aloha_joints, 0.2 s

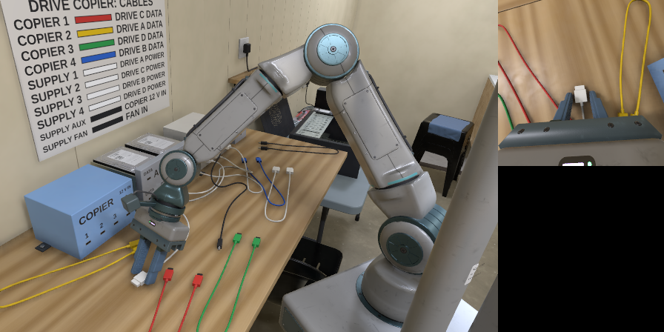R joints -17 35 46 112 -1 27 -59, 302 466 15, -19 43 -88, 92 40 0, 33. Torso joints 579. Base. Camera -248 565 548, 76 -45 -47, -48 -88 6
[-0.292, 0.614, 0.804, 1.950, -0.018, 0.471, -1.025, 0.30, 0.579, 0.000, 0.000, 0.000]

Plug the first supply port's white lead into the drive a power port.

[-0.293, 0.618, 0.802, 1.951, -0.020, 0.468, -1.026, 0.00, 0.579, 0.000, 0.000, 0.000]
